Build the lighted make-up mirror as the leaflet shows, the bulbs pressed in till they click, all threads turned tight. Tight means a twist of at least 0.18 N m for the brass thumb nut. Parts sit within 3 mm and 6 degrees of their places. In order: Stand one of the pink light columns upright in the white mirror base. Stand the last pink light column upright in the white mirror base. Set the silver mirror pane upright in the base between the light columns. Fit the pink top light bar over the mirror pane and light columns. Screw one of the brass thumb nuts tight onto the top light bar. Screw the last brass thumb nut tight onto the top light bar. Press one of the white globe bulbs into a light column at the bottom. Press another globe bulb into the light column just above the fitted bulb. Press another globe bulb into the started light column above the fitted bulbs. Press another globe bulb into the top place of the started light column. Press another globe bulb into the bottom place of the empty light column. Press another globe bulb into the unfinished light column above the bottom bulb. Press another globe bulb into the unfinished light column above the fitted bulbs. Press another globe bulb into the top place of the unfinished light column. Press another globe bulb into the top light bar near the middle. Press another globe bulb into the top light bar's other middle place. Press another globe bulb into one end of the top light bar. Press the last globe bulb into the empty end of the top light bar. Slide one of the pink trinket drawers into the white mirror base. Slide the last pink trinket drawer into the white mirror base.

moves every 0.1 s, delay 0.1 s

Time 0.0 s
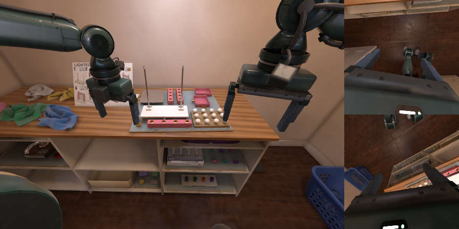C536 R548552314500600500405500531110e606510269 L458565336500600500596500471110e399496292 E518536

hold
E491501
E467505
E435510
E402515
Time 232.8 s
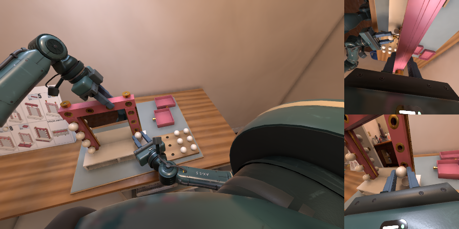C544 R462617341437509577578500563028e571609287 L445579348540591513470499596032e411547268 E465544

R501501507
R504501504
R504500503500502500500
R503501503500508500500
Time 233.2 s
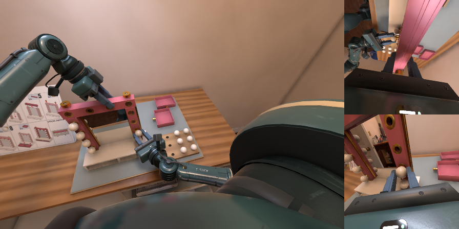C544 R462617343436509577577500564028e571608289 L445579348540591513470499596032e412547268 E465544

R502501503500513500500
R500501504500516500500
R499501504500517499500
R498501505500515499500
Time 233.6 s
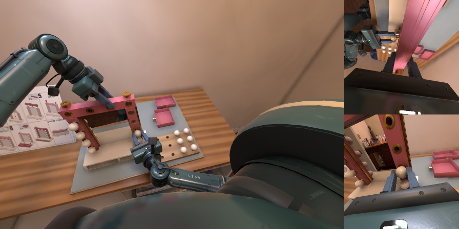C544 R461617344451509586587501550028e564611284 L445579348540591513470499596032e412547268 E465544

R497501505500511500500
R497501507500507500500
R498500510
R497500512
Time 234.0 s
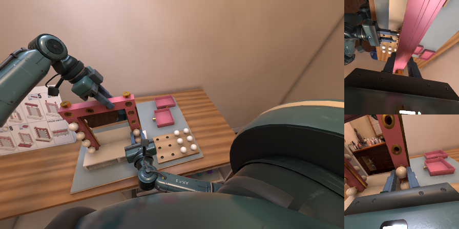C544 R460617345463509593593500537028e554614280 L445579348540591513470499596032e411547268 E465544

R497500515
R497500515
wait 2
R499500507
R501500501
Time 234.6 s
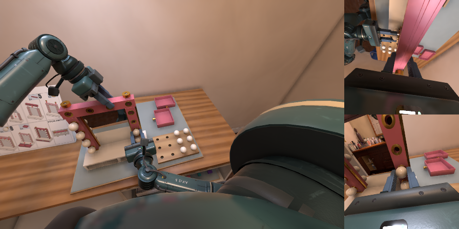C544 R460617346463509592593500537028e553614280 L444579348540591513470499596032e412547269 E465544

R501500499
R501500498
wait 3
R501500498500500500512
hold
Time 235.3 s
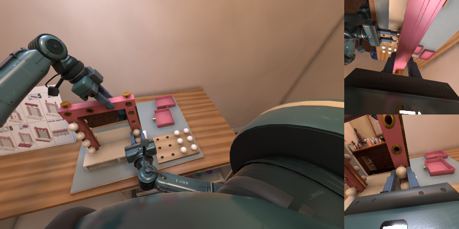C544 R460617345463509592593500537028e554614279 L445579347540591513470499596032e411547268 E465544

hold
hold
R502500495
R506499486
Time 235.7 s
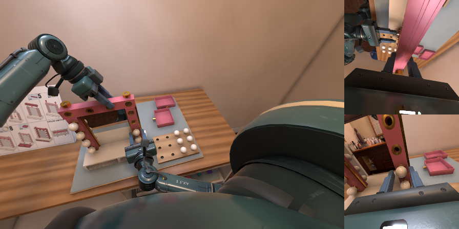C544 R461617344463509592593500537040e554614279 L445579348540591513470499596032e411547268 E465544

R515501480495500499500
R526505480486499497503
R534510487477499494500
R537514497470499492500
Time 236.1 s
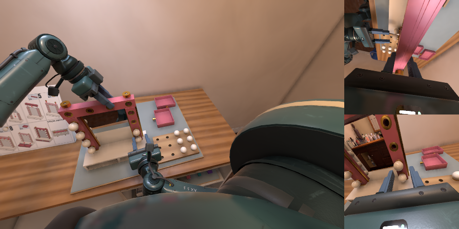C544 R467617337463519591593502538043e561614274 L445579348540591513470499596032e412547268 E465544

R537515503467499491500
R537515503466499491500
R536515501466499491500
R535514500466499490500
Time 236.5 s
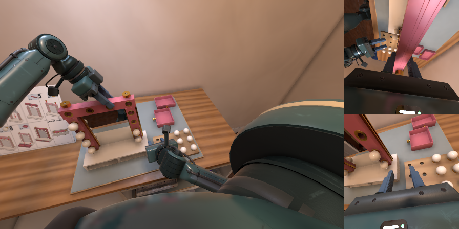C544 R484623337467562571593507537043e571610277 L445579348540591513470499596032e411547268 E465544

R536513500466500489500
R536512499466500489500
R535511499467500489500e499492530
R532509500469501489500e506484536
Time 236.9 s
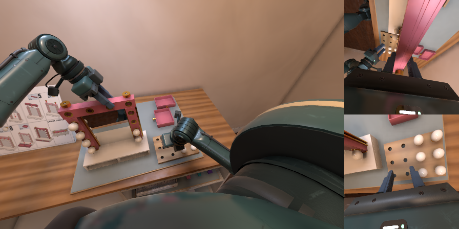C544 R500628336480593531594510533043e573607289 L445579348540591513470499596032e411547268 E465544

R527506500474501491500e511480536
R520504500481501493500e511482527
R512503500488501496500e507488516
hold
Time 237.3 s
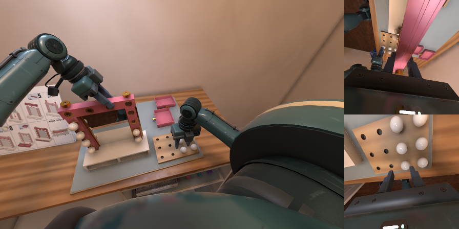C544 R512631336493600494596508528043e576600303 L445579348540591513470499596032e411547268 E465544

hold
hold
hold
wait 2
R500512501499499499500e505497501
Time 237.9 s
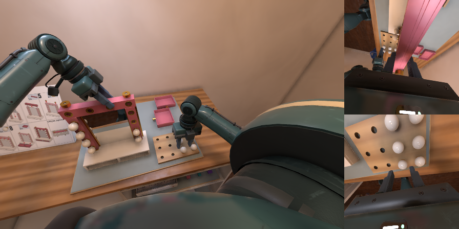C544 R514631336494599490596508527043e577599304 L445579348540591513470499596032e411547268 E465544

R500524501e509493503
R501526501e511492504
R500521501500500500460e509492504
R500512501500500500460e505495502
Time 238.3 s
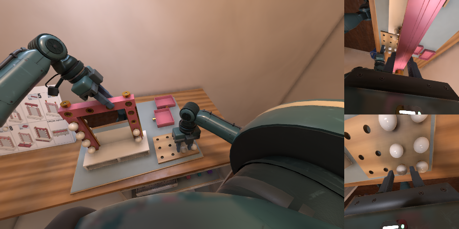C544 R514640336496599489596507528043e580596306 L445579348540591513470499596032e411547268 E465544

R500504501500500500460
R500501500500500500467
hold
hold
